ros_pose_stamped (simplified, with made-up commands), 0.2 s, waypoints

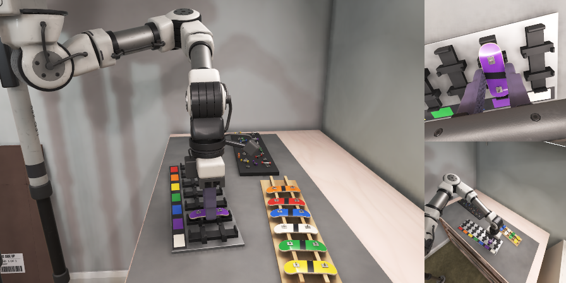R 573 -184 42, 1 0 -100, -1 -100 0, 27. Base. Camera 500 -749 375, 13 94 -31, 99 -15 -2
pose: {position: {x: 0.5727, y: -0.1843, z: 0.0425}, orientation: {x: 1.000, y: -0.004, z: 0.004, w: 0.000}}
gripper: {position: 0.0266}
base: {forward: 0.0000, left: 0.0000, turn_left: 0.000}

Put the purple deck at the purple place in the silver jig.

pose: {position: {x: 0.5727, y: -0.1844, z: 0.0387}, orientation: {x: 1.000, y: -0.004, z: 0.005, w: 0.000}}
gripper: {position: 0.0207}
base: {forward: -0.0001, left: -0.0002, turn_left: 0.000}
